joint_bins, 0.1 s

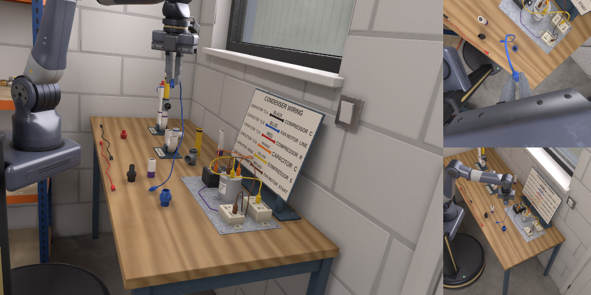R joints 90 26 58 3 95 -100, 68 -474 392, 5 -1 -100, 17 -99 1, 11. Torso joints 500. Base. Camera -786 -927 517, 90 31 -30, 36 -93 12

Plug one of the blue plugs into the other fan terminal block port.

123 126 139 138 119 143 0 128 128 128 128
